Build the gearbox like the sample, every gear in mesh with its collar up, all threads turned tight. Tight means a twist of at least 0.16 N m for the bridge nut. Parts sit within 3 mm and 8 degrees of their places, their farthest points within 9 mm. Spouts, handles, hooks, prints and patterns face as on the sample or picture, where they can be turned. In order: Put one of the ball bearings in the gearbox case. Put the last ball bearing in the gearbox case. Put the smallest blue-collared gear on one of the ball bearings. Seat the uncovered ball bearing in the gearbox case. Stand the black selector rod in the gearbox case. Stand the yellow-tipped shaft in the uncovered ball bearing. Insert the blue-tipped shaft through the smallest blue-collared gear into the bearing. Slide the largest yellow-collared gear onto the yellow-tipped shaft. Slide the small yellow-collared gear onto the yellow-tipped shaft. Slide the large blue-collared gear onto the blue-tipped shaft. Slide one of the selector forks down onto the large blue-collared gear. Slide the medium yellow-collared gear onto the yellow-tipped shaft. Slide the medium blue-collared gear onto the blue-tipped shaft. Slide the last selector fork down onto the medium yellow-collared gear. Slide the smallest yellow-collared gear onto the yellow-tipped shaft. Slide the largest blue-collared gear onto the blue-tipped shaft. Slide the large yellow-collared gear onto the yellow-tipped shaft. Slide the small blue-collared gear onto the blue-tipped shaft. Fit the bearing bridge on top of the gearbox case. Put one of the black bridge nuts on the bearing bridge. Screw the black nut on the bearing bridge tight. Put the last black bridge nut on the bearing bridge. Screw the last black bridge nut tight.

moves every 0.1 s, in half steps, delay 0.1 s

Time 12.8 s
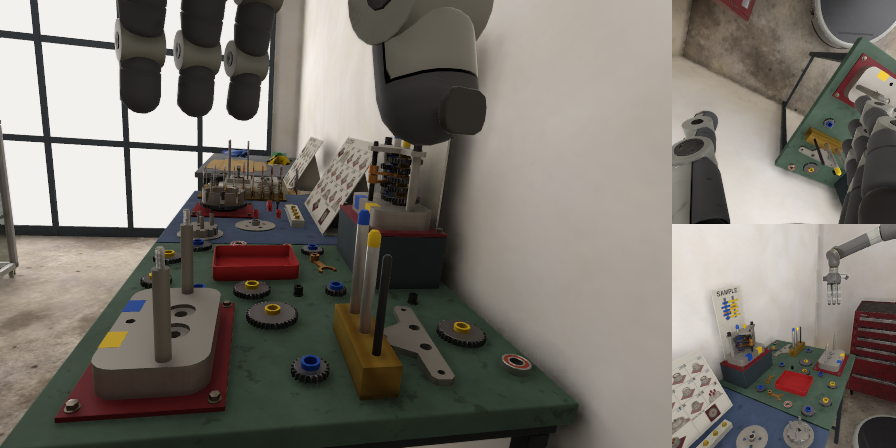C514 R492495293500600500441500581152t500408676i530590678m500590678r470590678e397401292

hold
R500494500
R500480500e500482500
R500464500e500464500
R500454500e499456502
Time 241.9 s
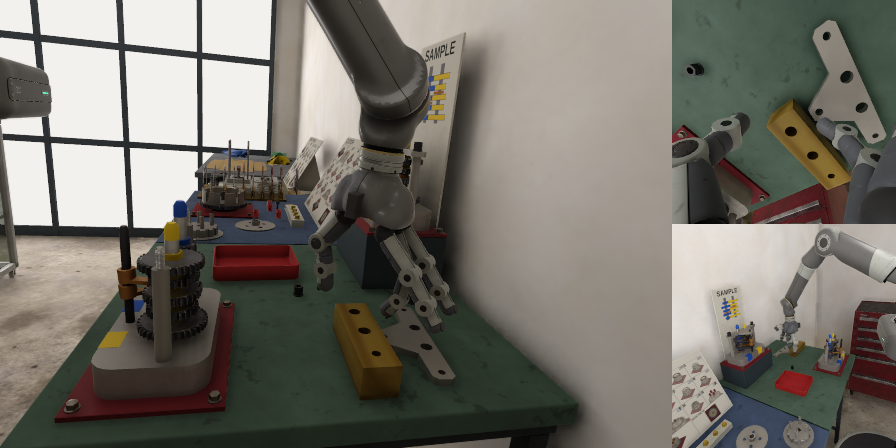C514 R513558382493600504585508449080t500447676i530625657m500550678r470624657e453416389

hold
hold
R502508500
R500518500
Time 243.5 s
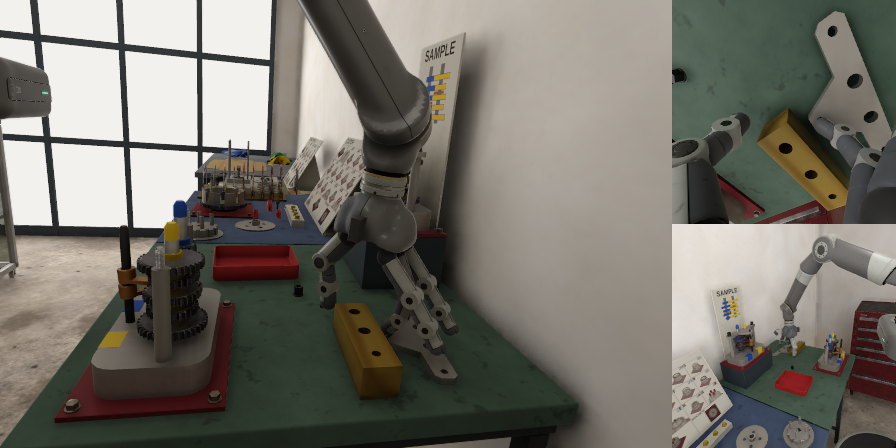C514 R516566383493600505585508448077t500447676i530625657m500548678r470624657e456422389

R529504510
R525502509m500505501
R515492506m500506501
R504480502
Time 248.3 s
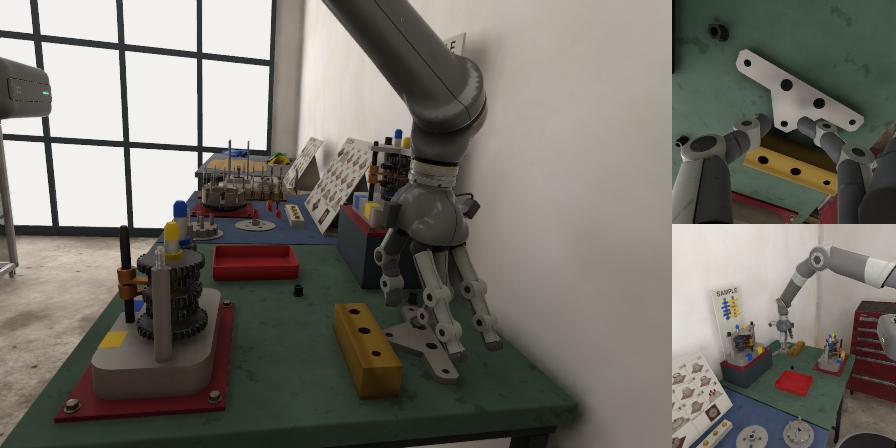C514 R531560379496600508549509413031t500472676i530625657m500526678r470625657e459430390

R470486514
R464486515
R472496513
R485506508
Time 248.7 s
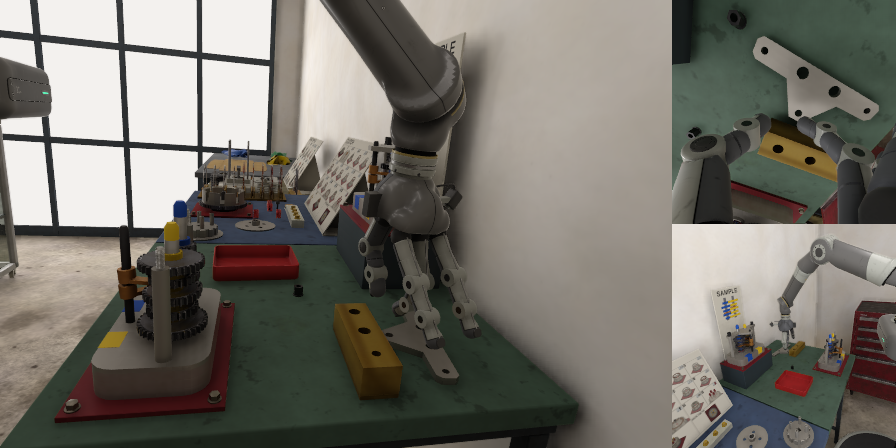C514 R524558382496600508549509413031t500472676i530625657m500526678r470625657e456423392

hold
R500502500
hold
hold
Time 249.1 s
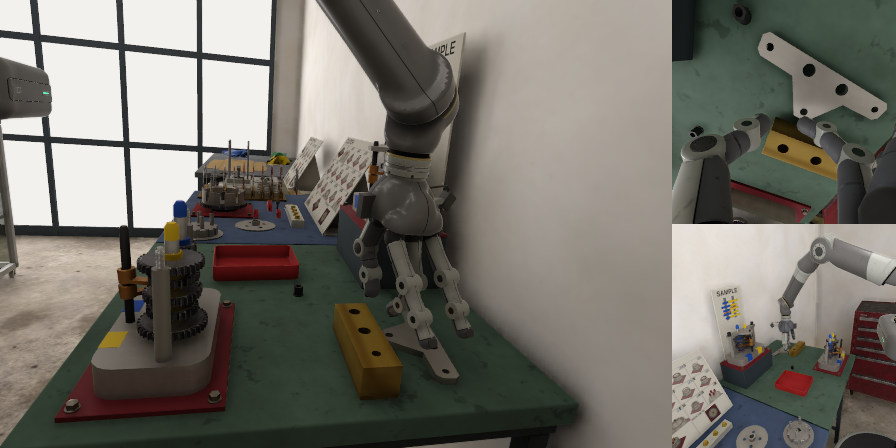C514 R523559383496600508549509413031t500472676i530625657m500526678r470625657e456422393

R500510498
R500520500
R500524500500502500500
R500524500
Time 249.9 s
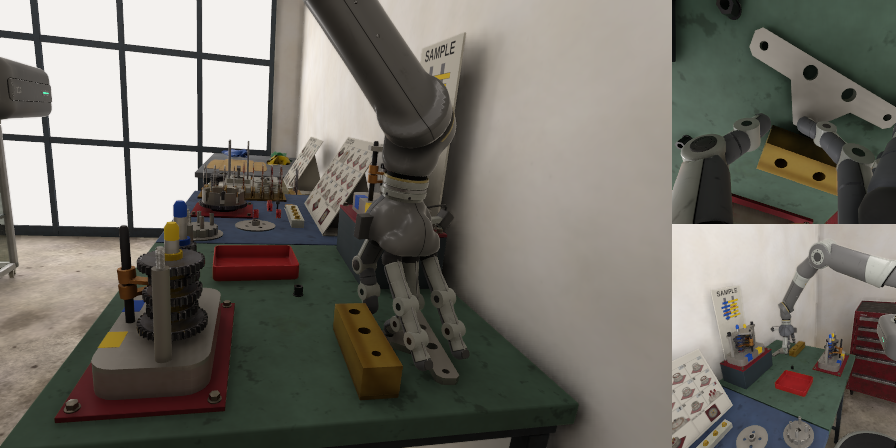C514 R523566383496600508548509413030t500472676i530625657m500526678r470625657e458427392

R502504500
R504504499
R506504497
R511504495
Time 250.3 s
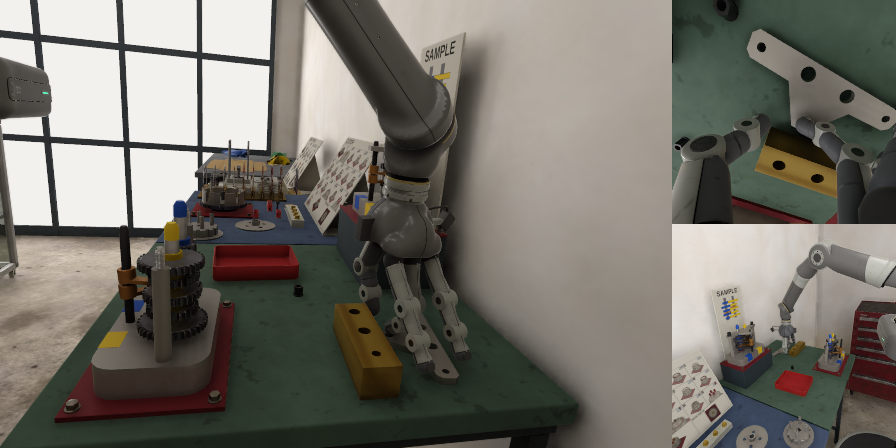C514 R524566382496600508548509413028t500472676i530625657m500524677r470625657e458428392

R519502490
R528502487m500504502
R528502487
R524500489m500505502
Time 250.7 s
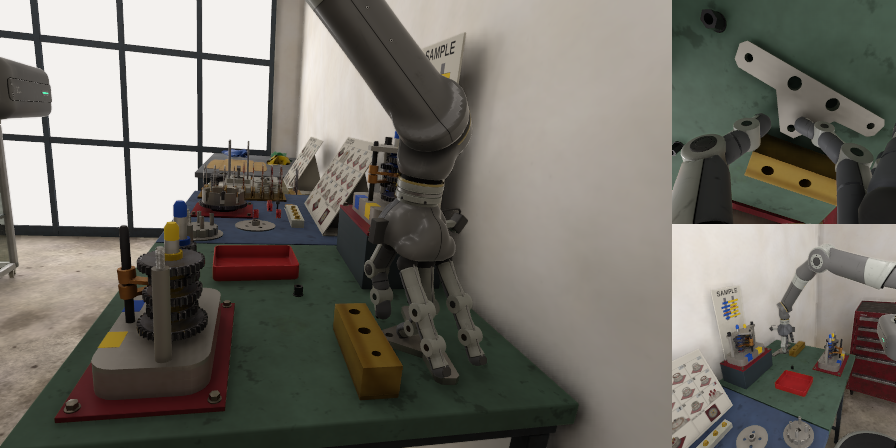C514 R529566380496600508548509413027t500472676i530625657m500523677r470625657e459431391

R515490494
R504480499m500505501
R500472500m500501500
R498472500m500499499
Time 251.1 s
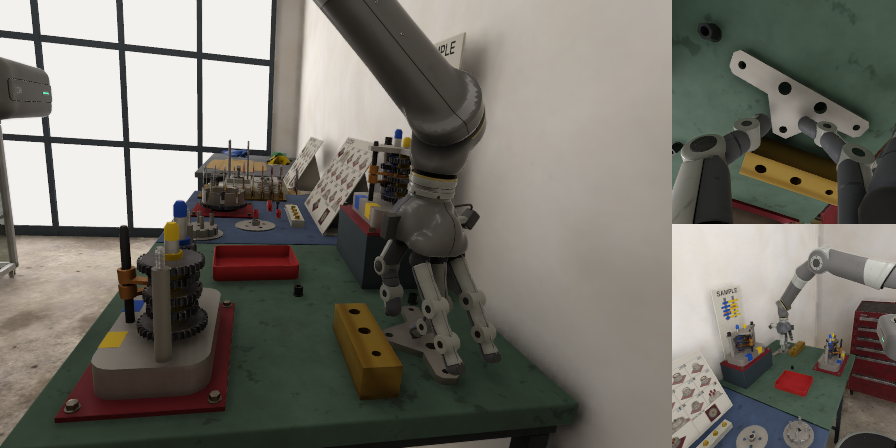C514 R531563379496600508548509413032t500472676i530625657m500528679r470625657e459433390

R500484500m500498499
R500496500
Rm500499500
hold
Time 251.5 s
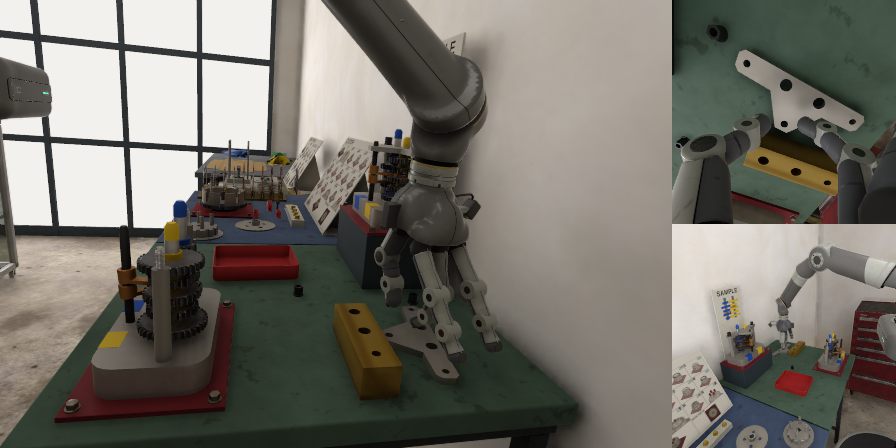C514 R531560379496600508548509413031t500472676i530625657m500526678r470625657e459430391

R498500500
R492496503
R483492510
R470486514
R462488515
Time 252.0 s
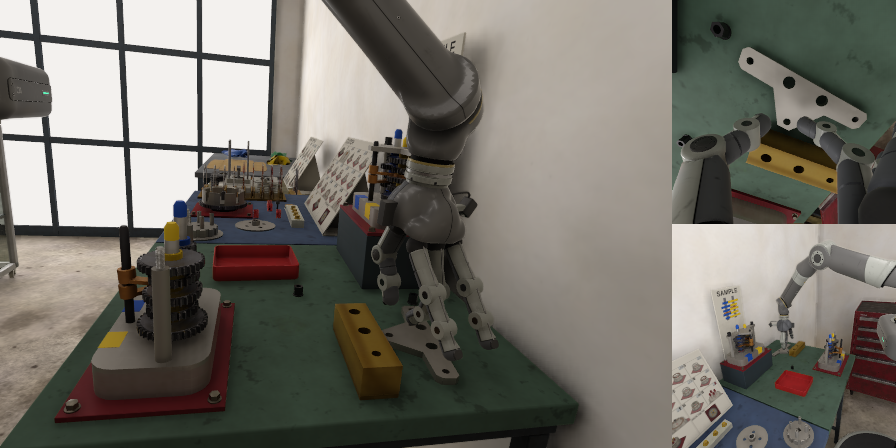C514 R529560380496600508548509413030t500472676i530625657m500526678r470625657e458428391

R472496513
R487506508
R496506503
hold
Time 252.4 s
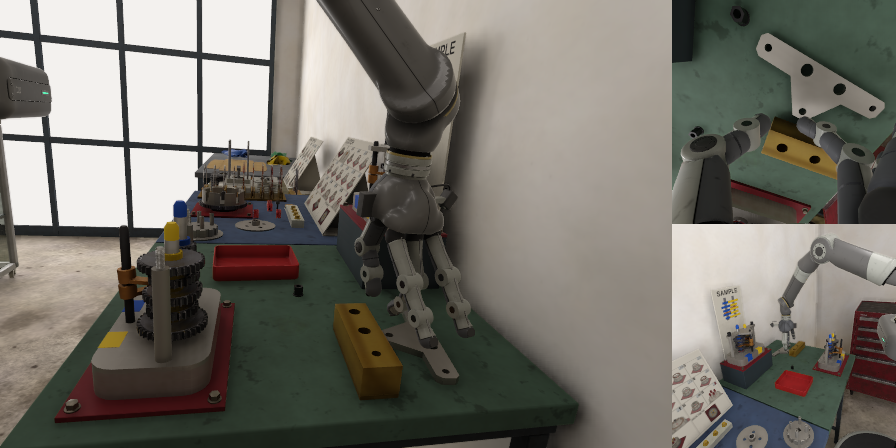C514 R523559383496600508548509413030t500472676i530625657m500526678r470625657e456422393

hold
hold
R500510498
R500520500
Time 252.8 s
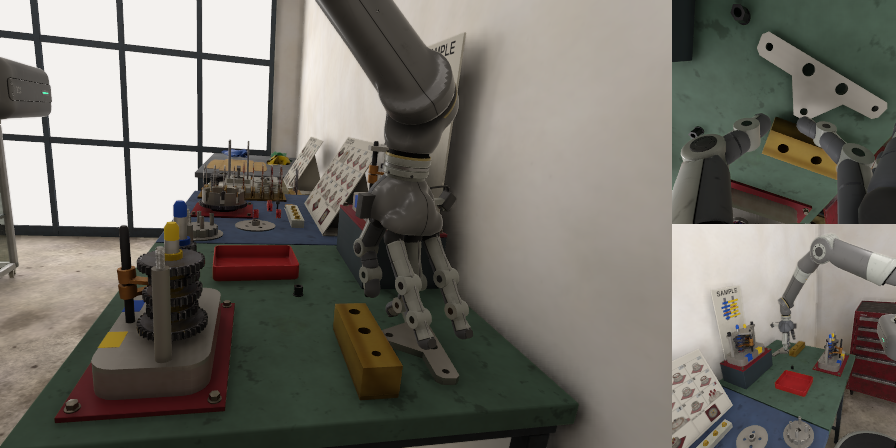C514 R523559383496600508548509413030t500472676i530625657m500526678r470625657e456423393

R500524500
R500524500
R498522500
R500516500
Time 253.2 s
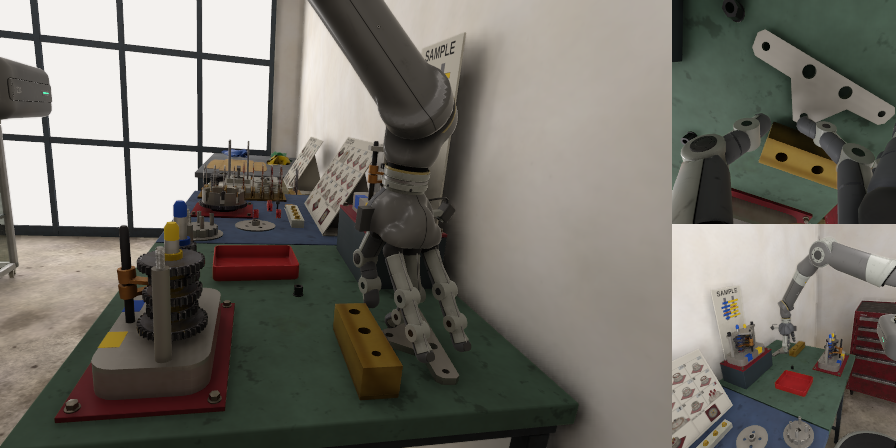C514 R523564383495600508548509413030t500472676i530625657m500526678r470625657e457426393

R500510500
R500506500
R502504500
R504504499
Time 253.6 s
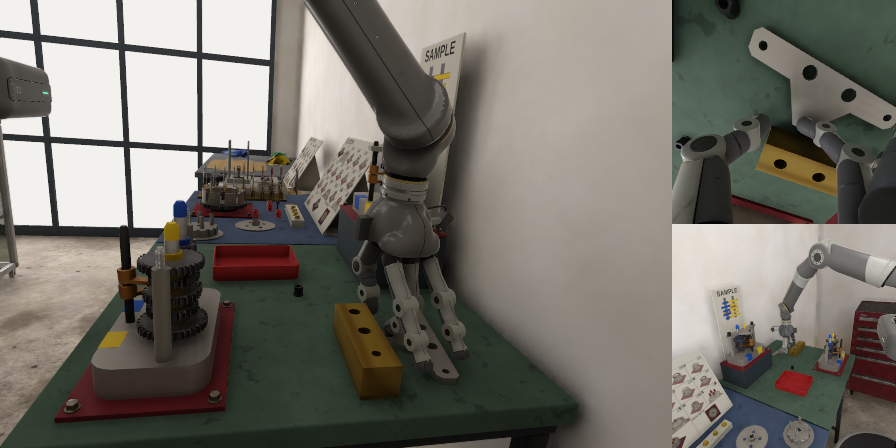C514 R523566382496600508548509413030t500472676i530625657m500525678r470625657e458428393

R506504497
R511504495
R519502490m500503501
R528502487
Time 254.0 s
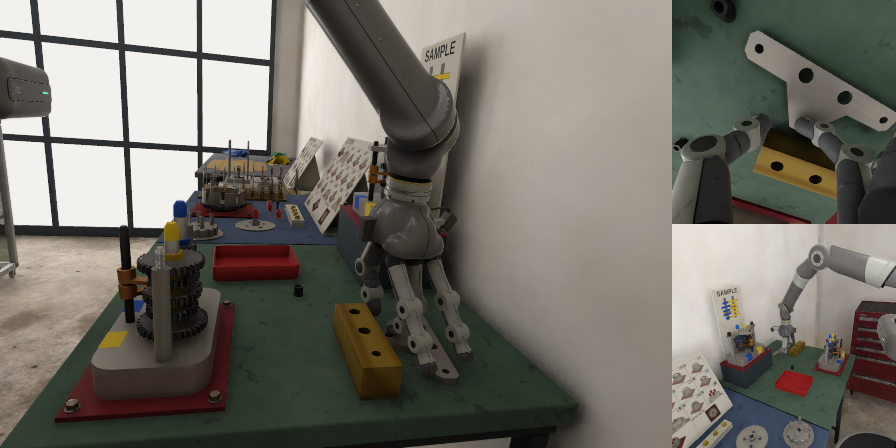C514 R525566382496600508548509413027t500472676i530625657m500523677r470625657e458429392

R528502487m500505502
R524500489
R515490494m500506502
R504480499
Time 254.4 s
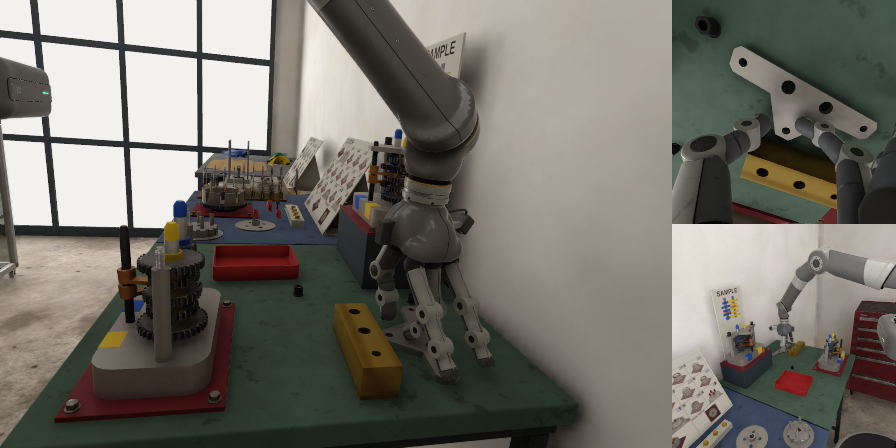C514 R531566379496600508548509413029t500472676i530625657m500524678r470625657e460434391

R500472500m500501500
R498472500m500498499
R500484500
R500496500
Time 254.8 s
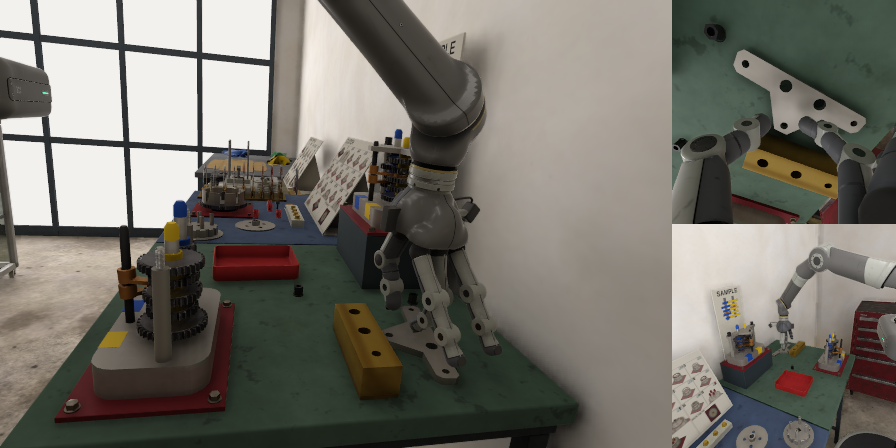C514 R531561379496600508548509413032t500472676i530625657m500528679r470625657e459430391

hold
hold
R492496503
R481492508
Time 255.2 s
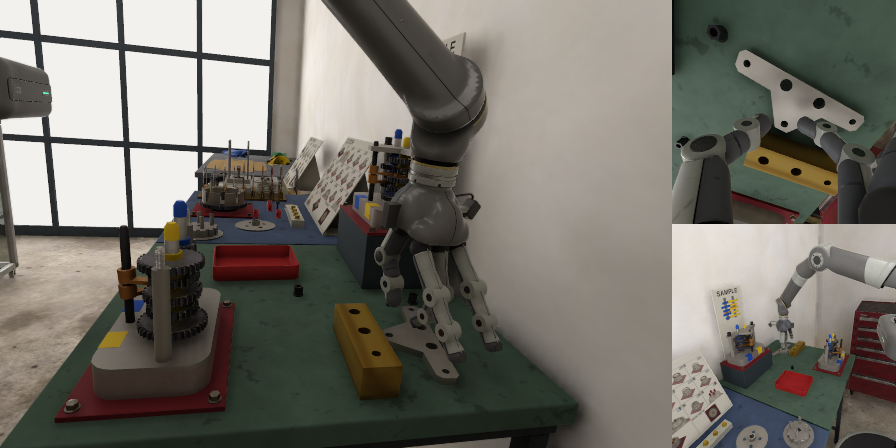C514 R531560379496600508548509413031t500472676i530625657m500526678r470625657e459430391

R470486514
R463486517
R472496513
R485506506
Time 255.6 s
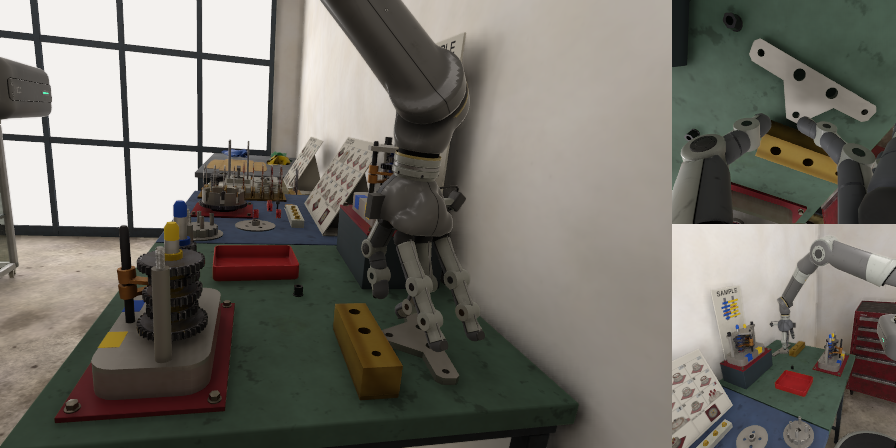C514 R525558382496600508548509413031t500472676i530625657m500526678r470625657e456423393

hold
R500502502
hold
R500500500
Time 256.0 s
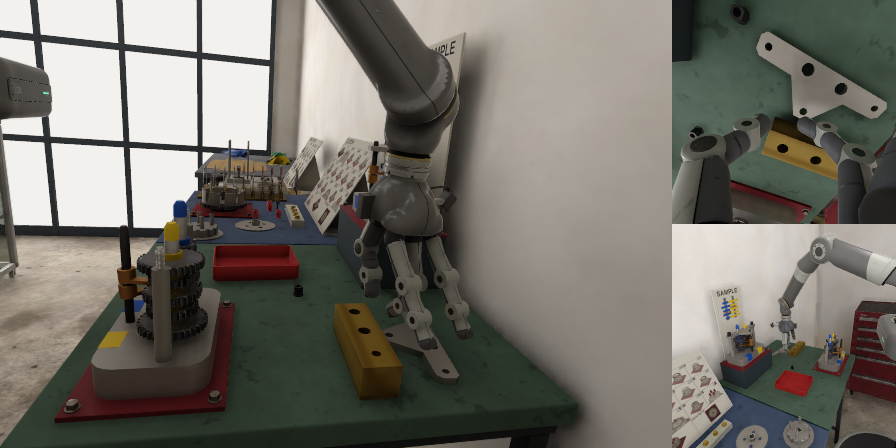C514 R523559383496600508548509413031t500472676i530625657m500526678r470625657e456422393

R500502498
R500510498
R500518500
R500524502
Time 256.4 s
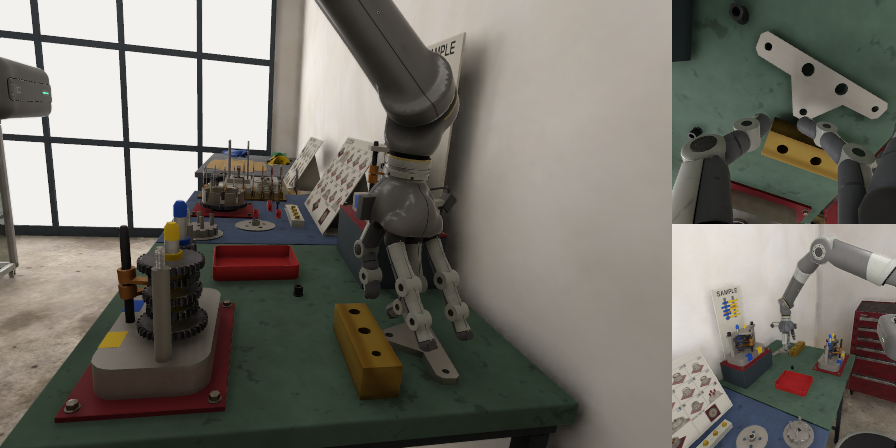C514 R523560382496600508548509413031t500472676i530625657m500526678r470625657e456423393

R498524502
R498522500
R500514500
R500510500
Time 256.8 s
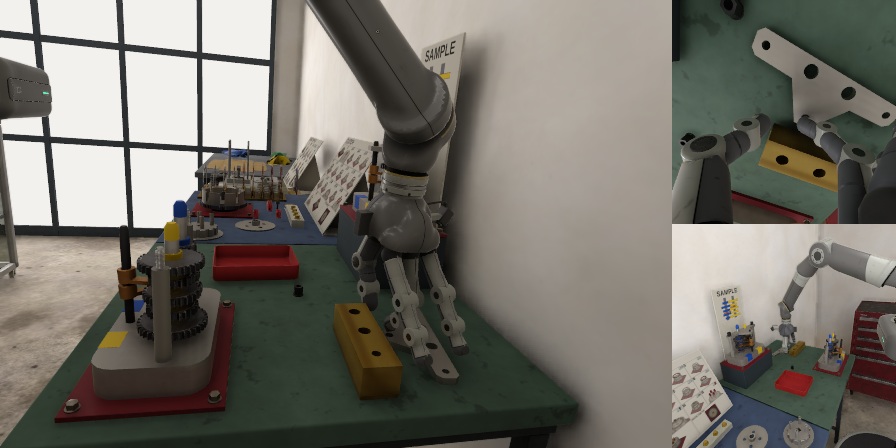C514 R523565383495600508548509413031t500472676i530625657m500526678r470625657e457427393

R500508500
R502504498
R504504499
R508504497
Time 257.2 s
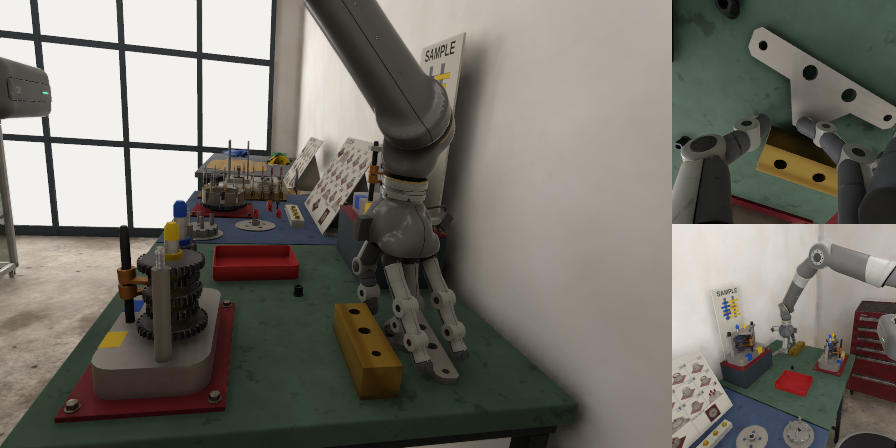C514 R523566382496600508548509413029t500472676i530625657m500525677r470625657e458428393

R511502495500498500500m500502501
R519502492
R528502487
R528502487m500504502
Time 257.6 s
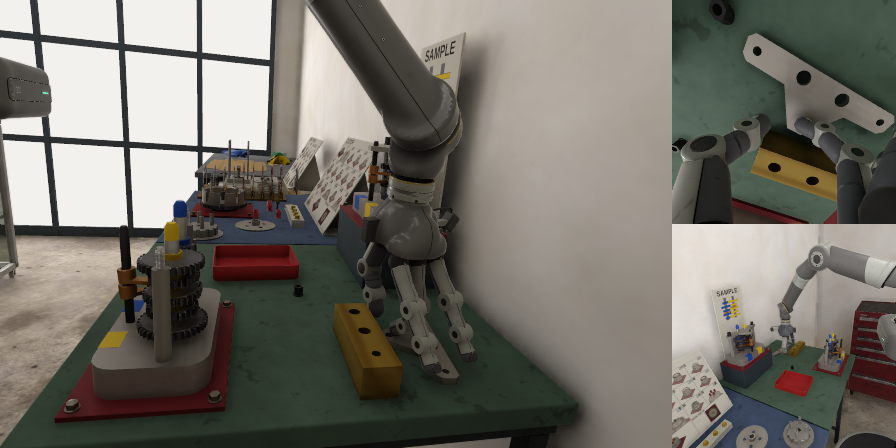C514 R526566381496600507549509413028t500472676i530625657m500523677r470625657e459430392

R524500489
R515490494m500505502
R504480497
R500472500m500501500
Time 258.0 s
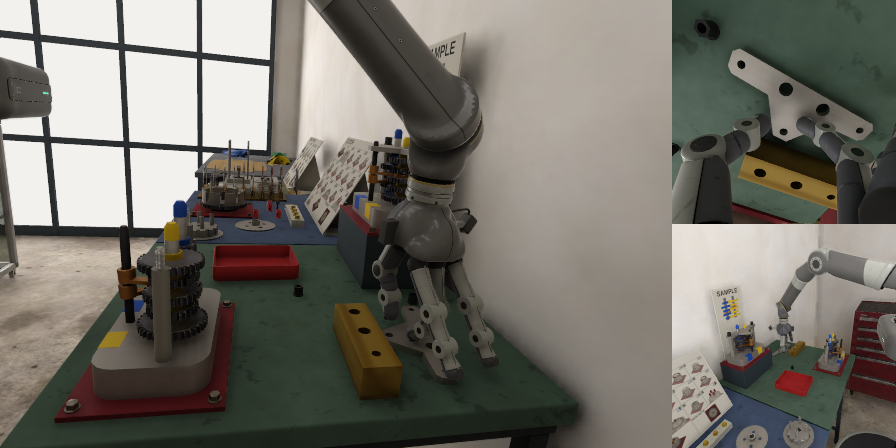C514 R531566379496600508549509413030t500472676i530625657m500526679r470625657e460434391

R498472500m500499499
R500482500m500498499
hold
hold
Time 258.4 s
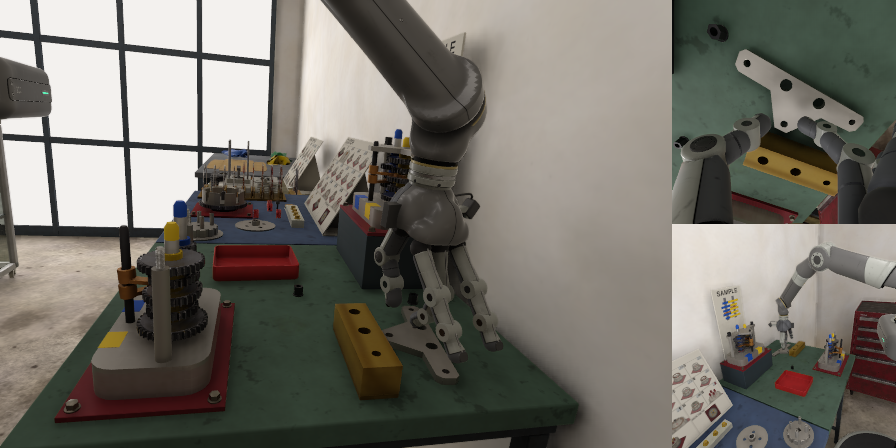C514 R531560379496600508549509413031t500472676i530625657m500526678r470625657e459430391

R492496503
R481492508
R470488514
R463488517
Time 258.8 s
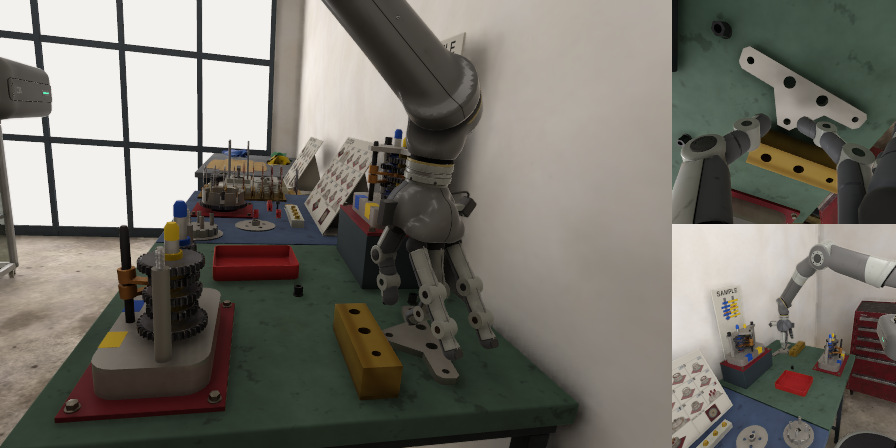C514 R529560380496600508549509413030t500472676i530625657m500526678r470625657e458427391

R472496513
R485504506
R496506501
hold
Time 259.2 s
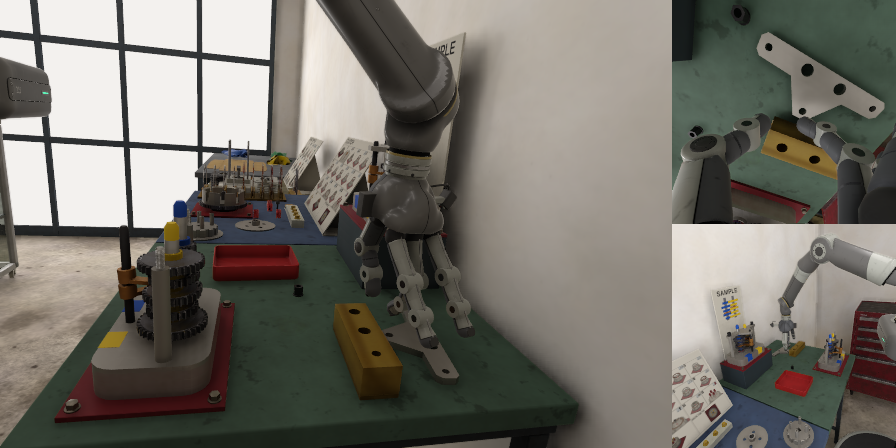C514 R523559383496600508549508413030t500472676i530625657m500526678r470625657e455422393

hold
R498500500
hold
R500502500
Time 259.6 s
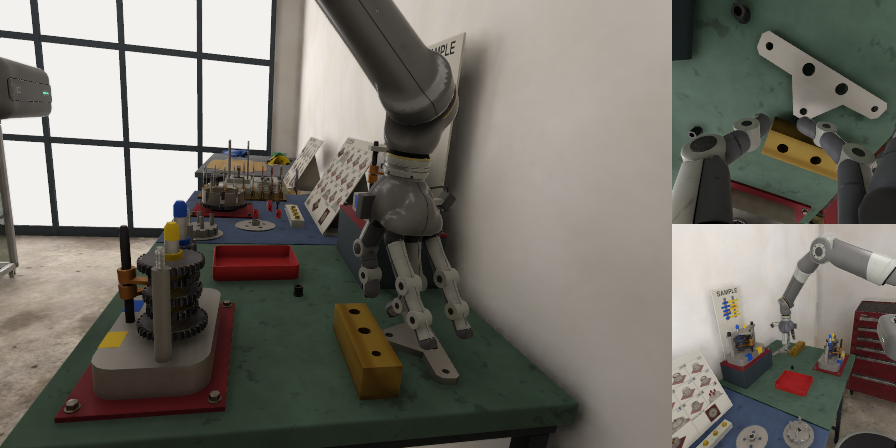C514 R523559383496600508549509413030t500472676i530625657m500526678r470625657e456422393

R500508500
R500518500
R500524500
R500526500
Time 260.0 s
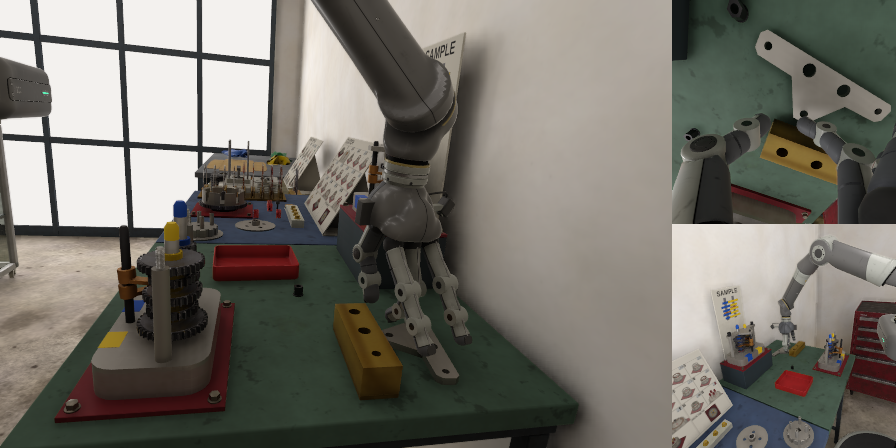C514 R523562383496600508549509413030t500472676i530625657m500526678r470625657e456424393

R500522500
R500514500
R500508500
R500508500
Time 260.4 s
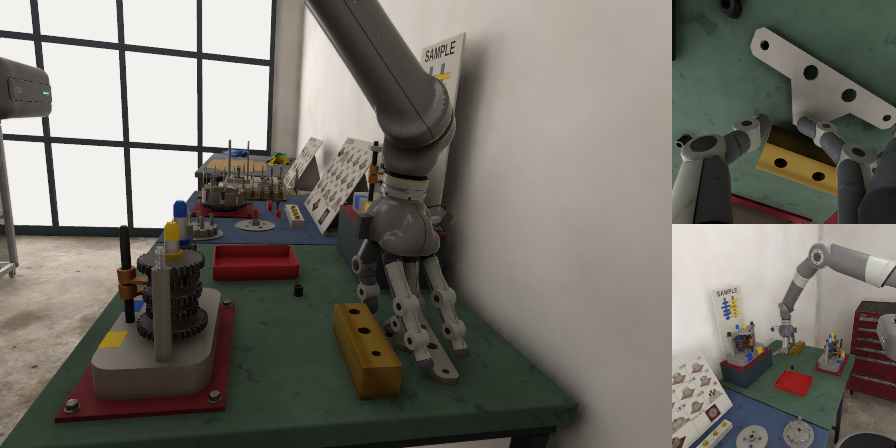C514 R523566383496600508549509413030t500472676i530625657m500526678r470625657e457427393

R502504498
R504504499
R506504497
R511502495m500503501
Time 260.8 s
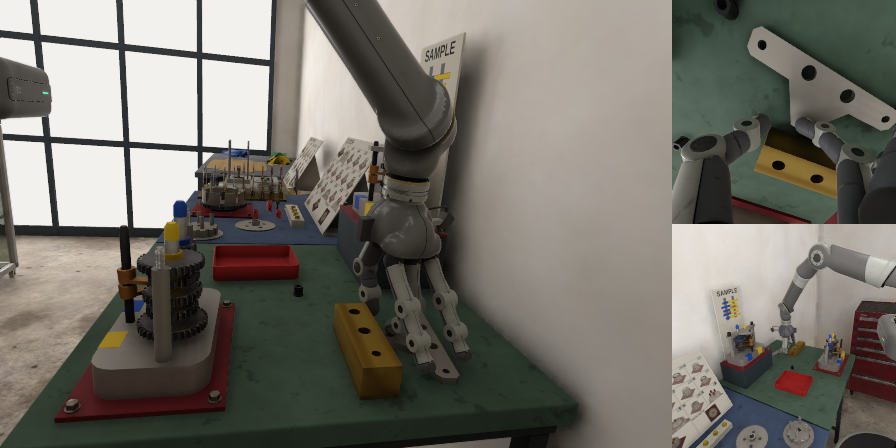C514 R524566382496600507549509413028t500472676i530625657m500523677r470625657e458428393

R519502492m500503502
R528502487m500504502
R528502487m500504502
R524502489m500505502
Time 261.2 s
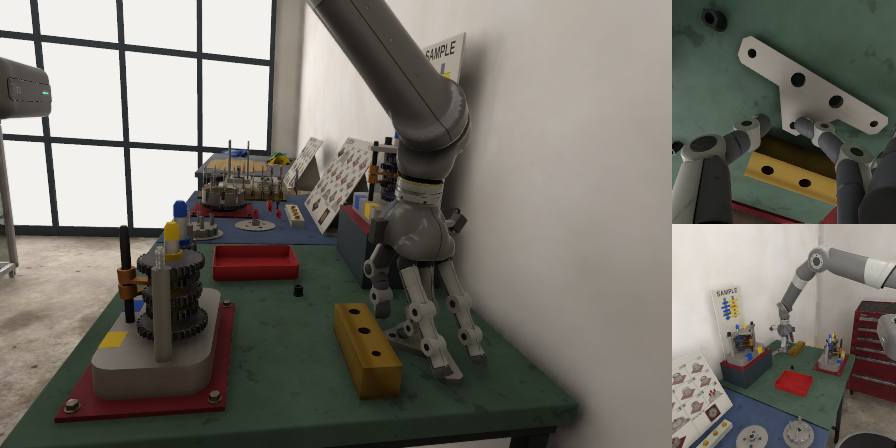C514 R529566380496600507549509413027t500472676i530625657m500523677r470625657e459431392

R515492494m500506502
R504480497
R500472498m500502500
R498472500m500499499
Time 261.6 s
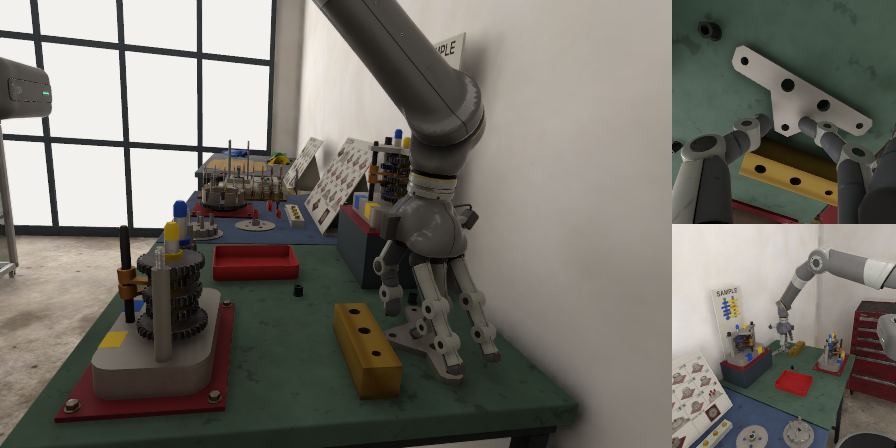C514 R531563379496600508549509413032t500472676i530625657m500528679r470625657e459433391

R500482500m500498499
Rm500498499
hold
hold
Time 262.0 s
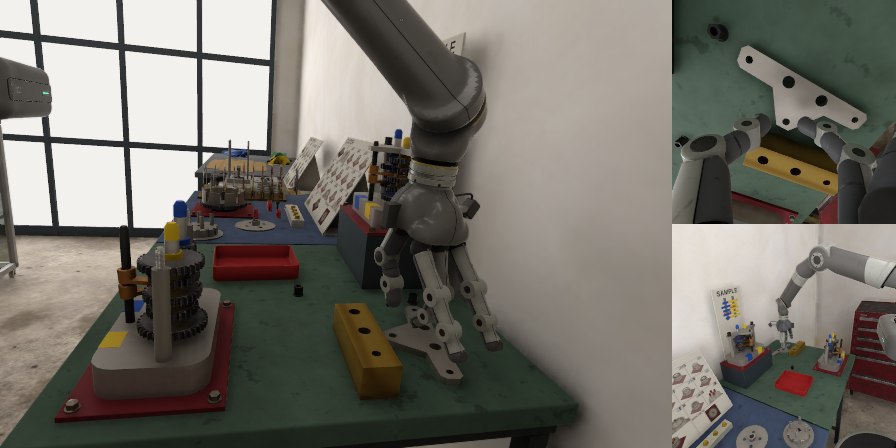C514 R531560379496600508549509413031t500472676i530625657m500526678r470625657e459430391

R504502501498508498500t500502500m500497500
R510502499499516496500t500504499i500499501m500494499r500499501
R519506496497526492500t500502500i500500499m500498500
R529508496495536489500t500505499i500498501m500494498
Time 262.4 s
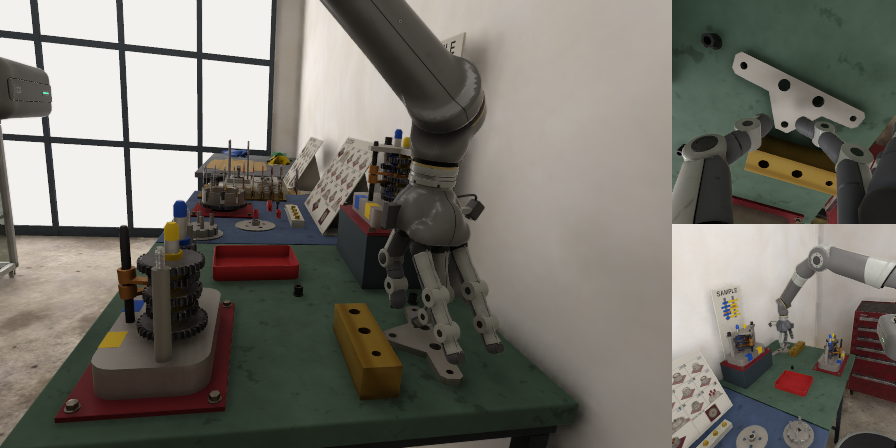C514 R533561379499600507541507409025t500474676i530624657m500523678r470625657e459430392

R531508498494542487500t500500501i500501499m500501500
R531508498492542487500t500499500r500500499
R520514499493532491500m500503501
R512520498497518494500r500501499
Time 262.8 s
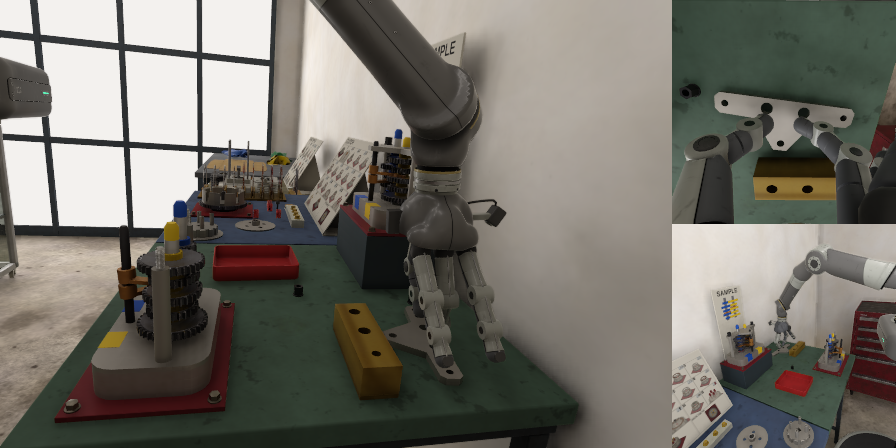C514 R539563378509600501512500401024t500475676i530625656m500522677r470623658e459432397

R506520497499508496500r500505496
R502516498r500505496
R500512502r500503497
R500510500
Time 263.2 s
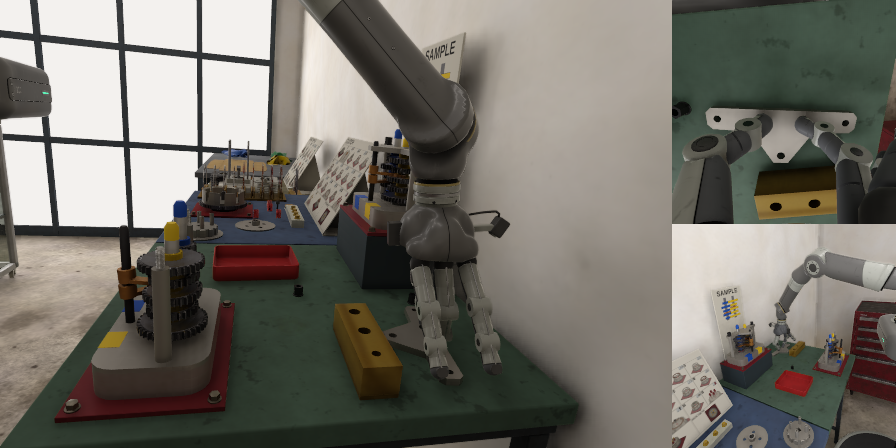C514 R541567378511599499506498400025t500475675i530625656m500523678r470625657e460435399

R502510500t500499501
R506510499r500503497
R514510500
R520510501498500502500
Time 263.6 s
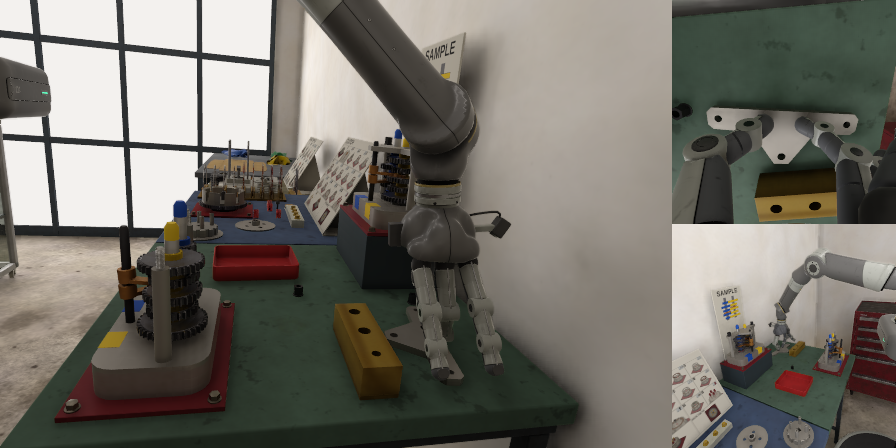C514 R542567378511599500506499400024t500476675i530625656m500523678r470622659e460436398

R522510501t500498502
R522508501t500497502
R514498500m500500501r500503497
R506486501t500496502
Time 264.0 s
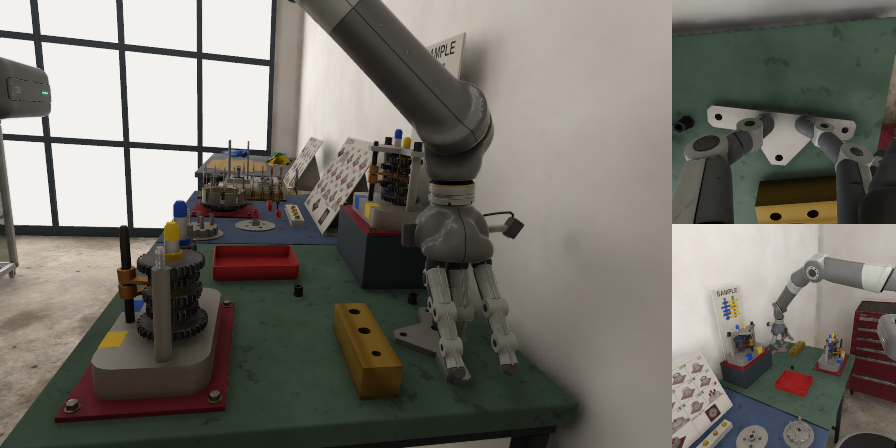C514 R546567378510599499506499400024t500476676i530625656m500523678r470623659e461440398

R502476500
R500472500t500500499
R500484500t500501499
R500496500
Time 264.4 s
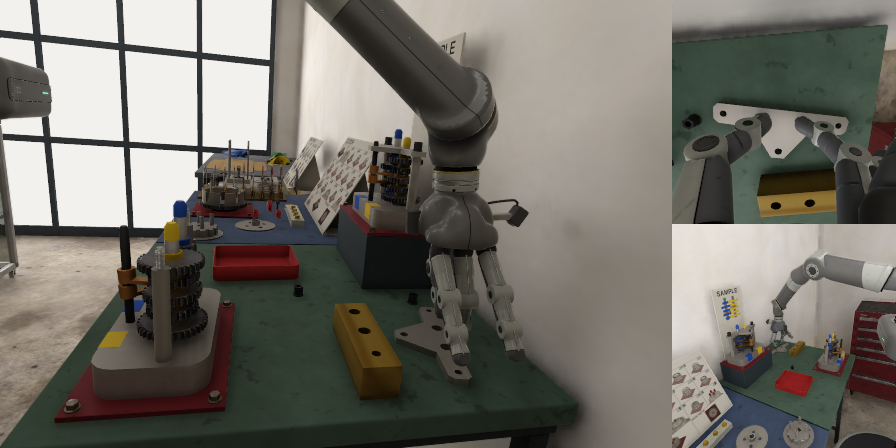C514 R547562378511599499506498400027t500473677i530625656m500523679r470622659e460438399

hold
hold
R500498500i500499501m500501500
Rt500491504i500495505m500510503r500499501
Rt500471507i500484512m500531506r500489508
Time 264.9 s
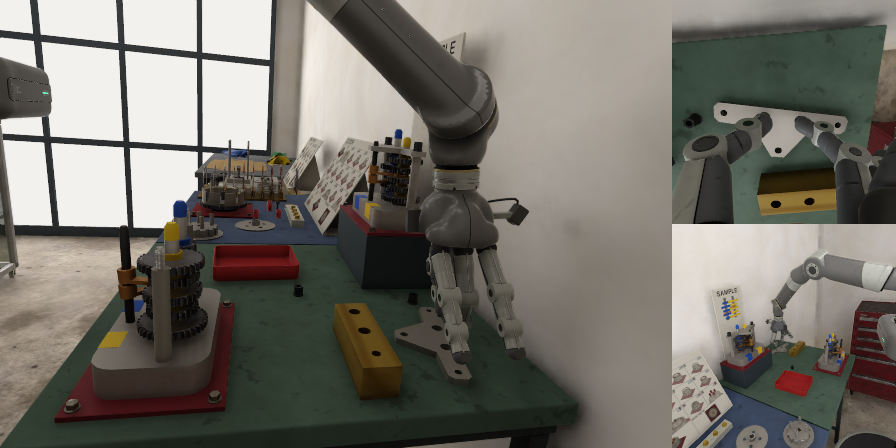C514 R547562378510599499506498400026t500474676i530625656m500523679r470622659e460437399

Rt500446504i500474517m500541505r500478515
Rt500445498i500475516m500553498r500472516
Rt500458494i500479511m500535496r500478512
Rt500476493m500525494r500487506
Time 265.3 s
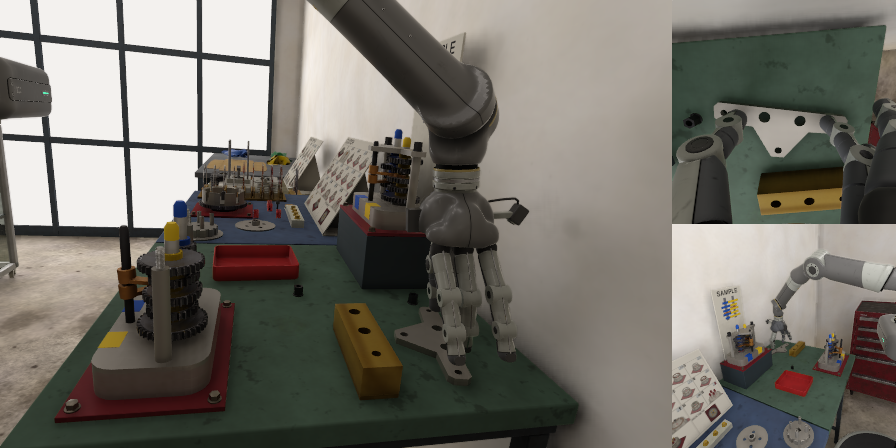C514 R547562378510599499506498400108t500432683i530603672m500564685r470603672e460437399

Rm500512496
Rt500494497
Rt500501498i500495500m500499498r500495500
R500500500500502500500t500510499i500488500m500490499r500488500
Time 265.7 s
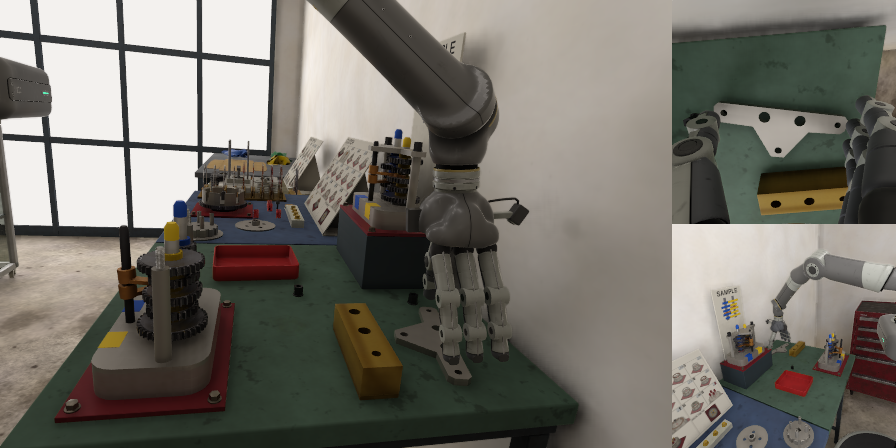C514 R547562378510599499506498400152t500410677i530591678m500589679r470591678e460437399

R500498500500508500500t500511500i500488500m500489500
R498498502500514500500t500510500i500489500m500489500r500490500
R496498501500520502500t500508500i500489500m500489500r500490500
R496496499500528502500t500506500i500489500m500489500r500489500
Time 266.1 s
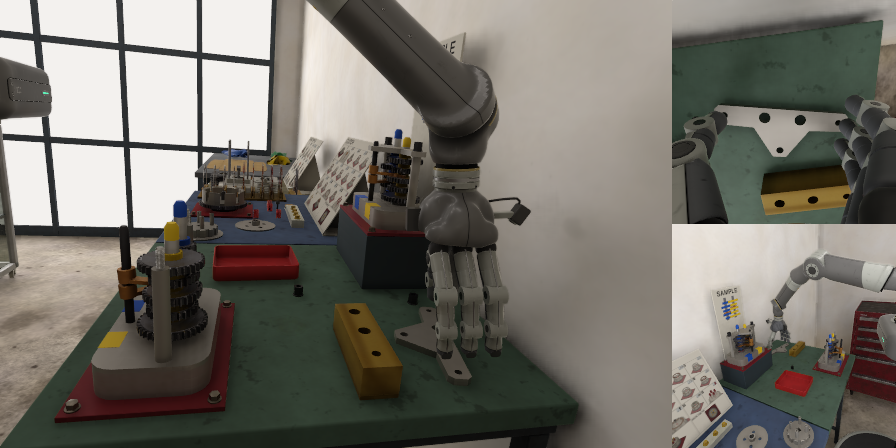C514 R547562378510599498500498400134t500420676i530577678m500578678r470578679e460437400

R496496499500534502500t500506500i500489500m500489500r500490500
R494496499502536502500t500506500i500489500m500489500r500490500
R494496501502540502500t500507500i500489500m500489500r500489500
R494494499499542504500t500508500i500489500m500489500r500489500
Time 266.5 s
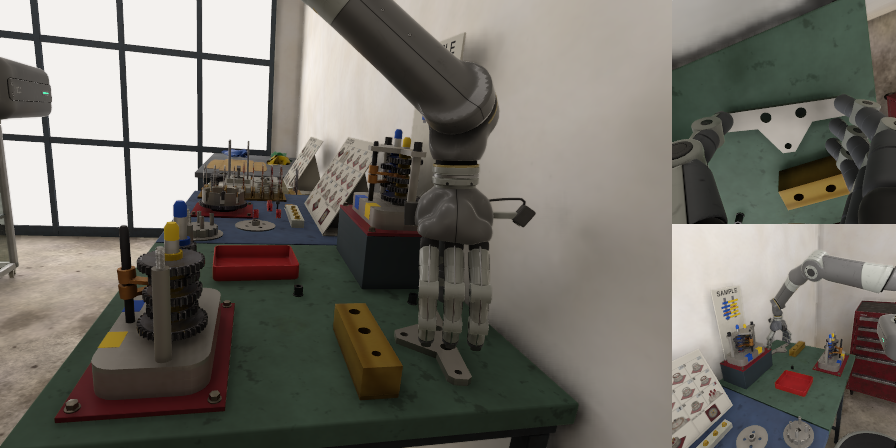C514 R546561378508600497476499403114t500427677i530564678m500564678r470566679e460438403

R494494499499540504500t500509499i500489500m500489500r500489500
R494496501502540502500t500509499i500489500m500488500r500489500
R494496499502540502500t500510500i500488500m500488500r500489500
R494494499502540502500t500510500i500495500m500495500r500489500
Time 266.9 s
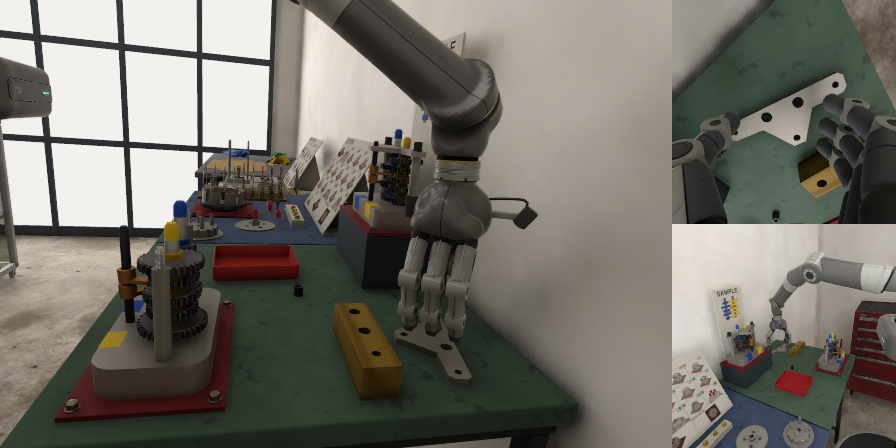C514 R544560378504600495446498416092t500436676i530551678m500551678r470553678e460440406

R494494501502540502500t500511500i500495500m500495500r500495500
R494496501502540502500t500510500i500497500r500496500
R496496499502540502500t500511500
R496494499502540502500t500501500m500498500r500497500
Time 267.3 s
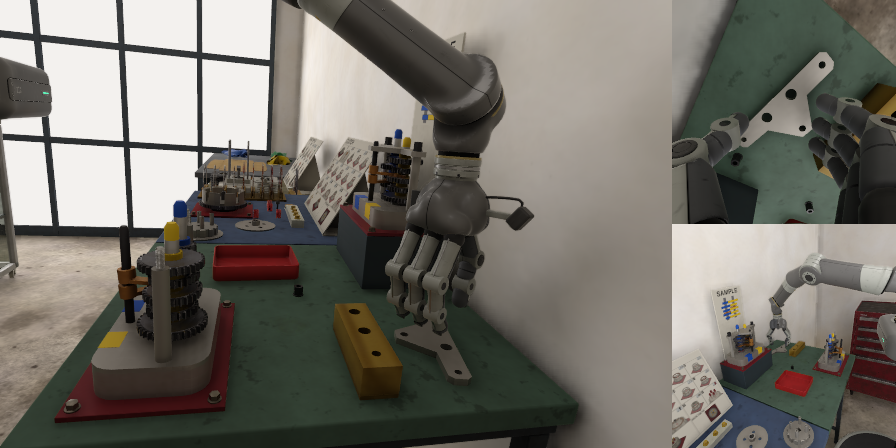C514 R543558378501600496423498437073t500447676i530544678m500544678r470544679e459442408

R494494499502540500500t500505499i500495499m500496499r500495499
R492496499502540500500t500501500i500499500m500499500r500499500
R492496499504540502500t500507499i500497499m500497499r500497499
R496498499504536501500t500503500i500502500m500501500r500502500
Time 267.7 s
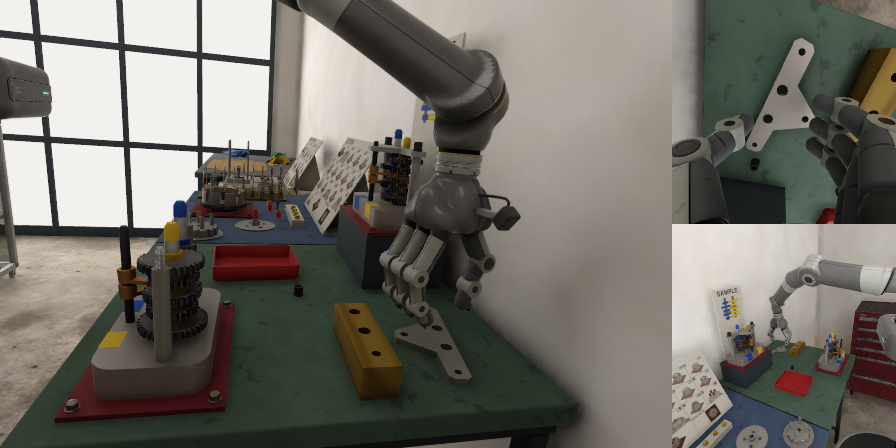C514 R541557378499600497407498464065t500452676i530541678m500541678r470540678e459443410

R496500498502532500500m500501500
R496502499502526500500
R496504501500520500500
R498506500500512500500
